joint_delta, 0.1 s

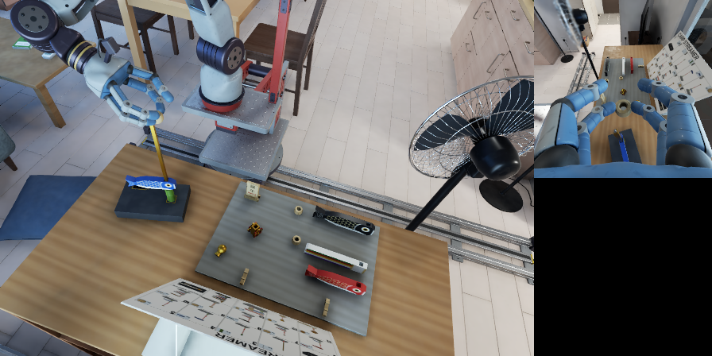R joints 18 17 100 56 90 -32, 797 61 405, 0 87 -50, 100 0 0, 41, tips 19 -29 146, 18 29 146, -18 18 144, -18 -19 144. Torso joints 331. Base. Camera 1245 404 854, -62 -12 -78, -30 95 9

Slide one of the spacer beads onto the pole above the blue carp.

R514497493491514504499t500500500i500500500m500495498r500505498 B500500500
